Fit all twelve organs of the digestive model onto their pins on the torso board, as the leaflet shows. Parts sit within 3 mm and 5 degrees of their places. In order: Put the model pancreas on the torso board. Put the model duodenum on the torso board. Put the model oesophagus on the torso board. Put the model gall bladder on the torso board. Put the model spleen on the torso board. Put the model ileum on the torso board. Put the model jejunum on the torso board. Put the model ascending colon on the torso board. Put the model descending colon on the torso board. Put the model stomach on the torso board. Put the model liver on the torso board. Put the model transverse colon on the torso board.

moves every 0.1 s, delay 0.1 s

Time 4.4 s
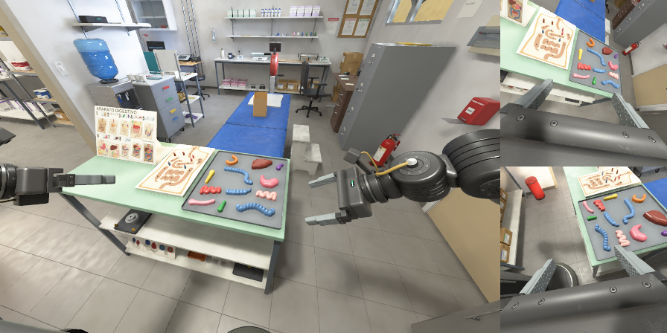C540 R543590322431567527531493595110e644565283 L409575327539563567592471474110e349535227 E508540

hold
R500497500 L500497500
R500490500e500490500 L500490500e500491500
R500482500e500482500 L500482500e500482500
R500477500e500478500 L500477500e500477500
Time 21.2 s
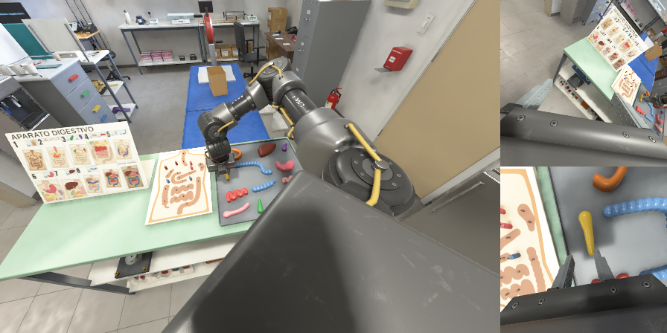C549 R473650371494597524597500523036e524552378 L371572202464563569571471564110e424531099 E450549

hold
hold
R501494503502501501500
R501489506506501501500
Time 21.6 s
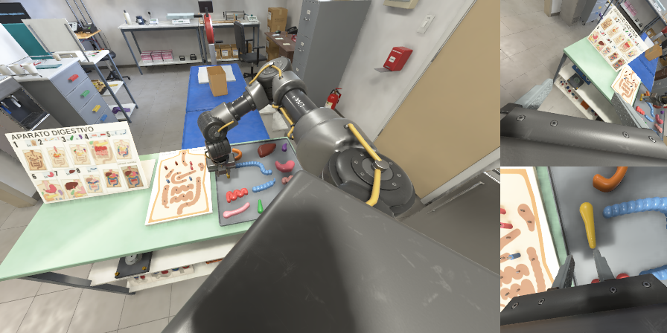C549 R473650371494597524597500523036e524552378 L371572202464563569571471564110e424531099 E450549

R502489511510501502500
R502492514514501503500
R502495516515502503500
R502497516516502503500e484501497
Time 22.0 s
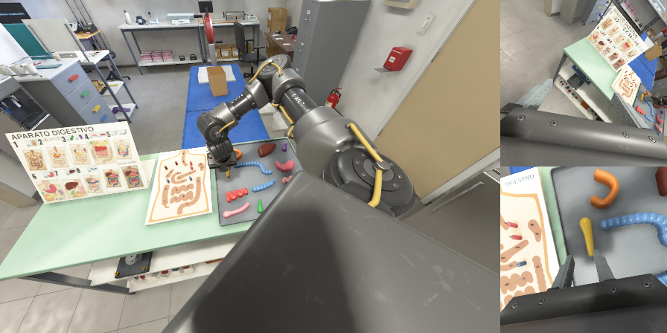C549 R474646376491592539598500521036e523550378 L371572202464563569571471564110e424531099 E450549

R503499516516502503500e482502496
R502500515516502503500
R502503513513502502500
R502505511511501502500e481506494
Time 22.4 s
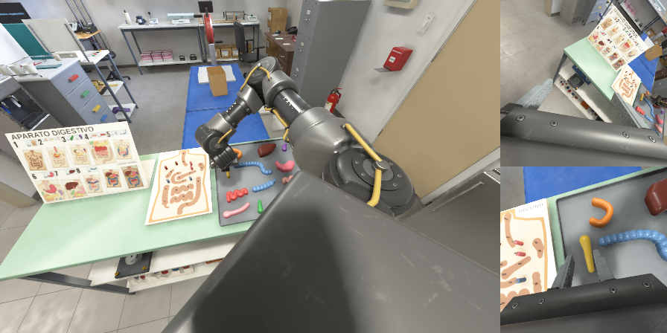C549 R475646382489581558598500518036e516552376 L371572202464563569571471564110e424531099 E450549

R502508507507500501500e483502495
R501508504504500501500e486503495
R500506502e492503497 Le500500500
R500502501501500500500e497501500
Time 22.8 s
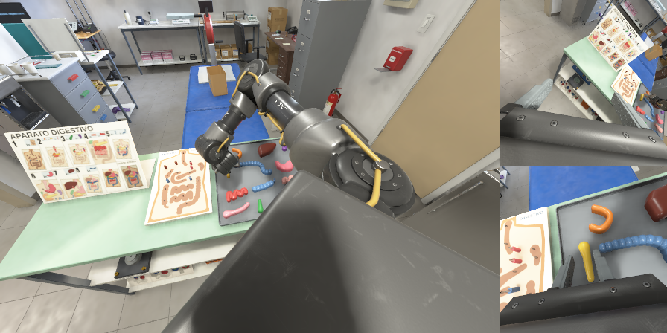C549 R475647385488575565598500518036e510551374 L371570202464563569571471564110e424530099 E450549

Re500499500
hold
R500500500
R500501500
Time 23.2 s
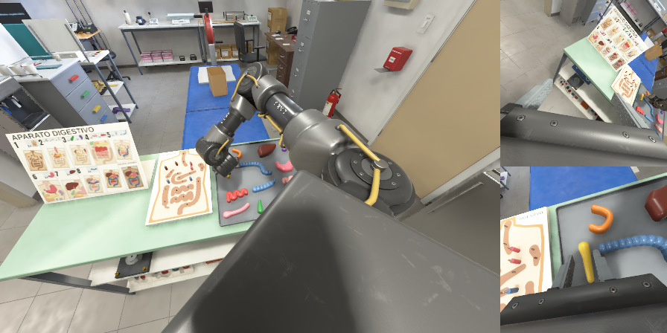C549 R475650385488574566598500518036e509554374 L371572202464563569571471564110e424531099 E450549

R501505502500501500500
R502510505
R501514504
R500516502
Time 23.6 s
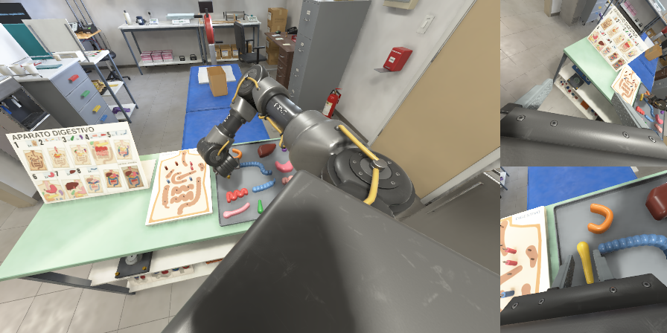C549 R476652386489574566599500517036e510556374 L371572202464563569571471564110e424531099 E450549

R500514500
R500512499
R500510499
R500509500
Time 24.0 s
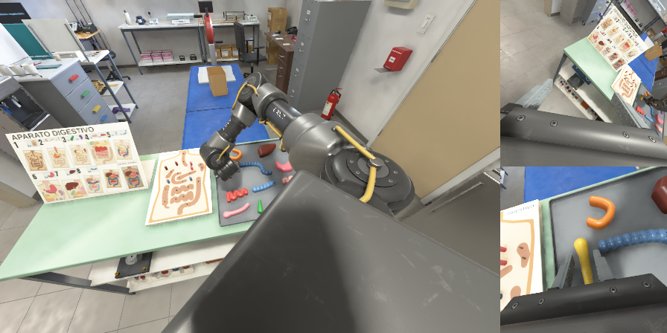C549 R476658386489574566599500517036e510560374 L371572202464563569571471564110e424531099 E450549

hold
hold
hold
R500500500500500500464
hold
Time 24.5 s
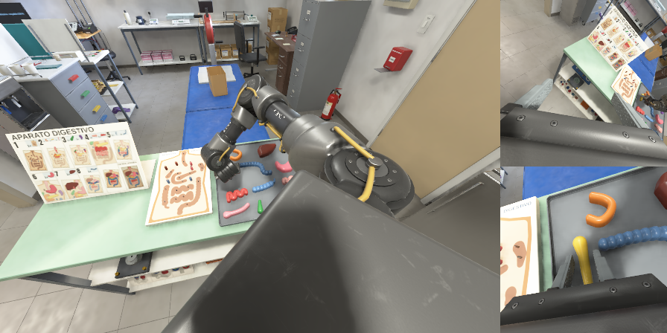C549 R476660386489574566599500517036e510562373 L371572202464563569571471564110e424531099 E450549

hold
hold
hold
hold
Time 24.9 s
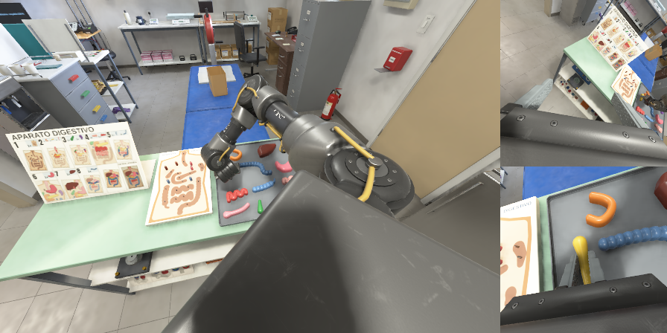C549 R476660386489574566599500517018e510562373 L371572202464563569571471564110e424531099 E450549

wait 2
R500488500
R499476500500499500500
R493470499500494500500
R487472498501487500500
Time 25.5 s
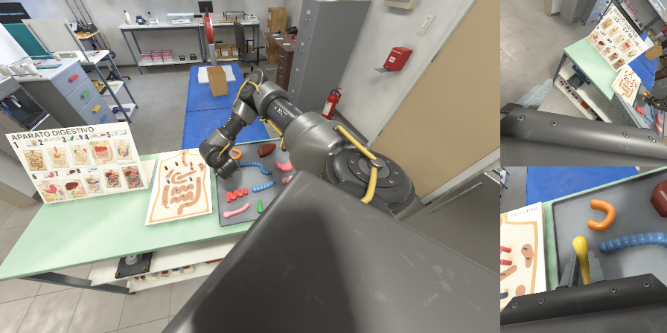C549 R475654386488574566598500518018e511559374 L371572202464563569571471564110e424531099 E450549

R483480498500482500500e529488508
R481489498499481500500e541503510
R481495498500480500500e545512509
R481496498500480501500
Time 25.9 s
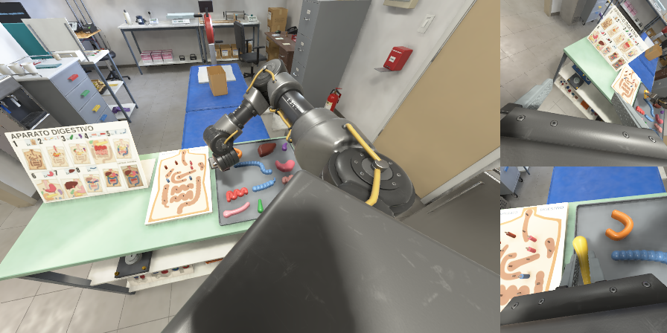C549 R468646385473575561591499542018e521554377 L371572202464563569571471564110e424532099 E450549

R481499497500480501500
R480498497500480501500
R480499497500480501500
R481499497500479501500
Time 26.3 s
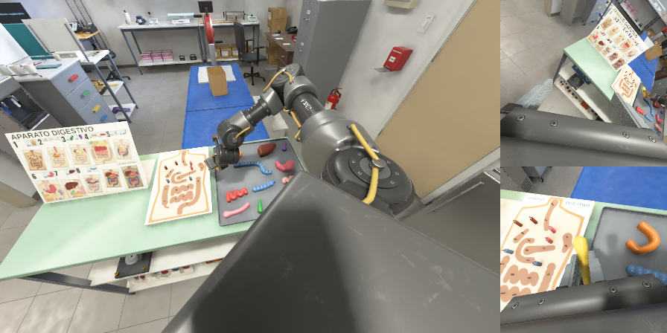C549 R460645384457574551576499566018e535556379 L371572202464563569571471564110e424531099 E450549

R481499497500479501500
R481500496499479501500e515508499
R482500496499480501500e512507500
R483500496500480500500
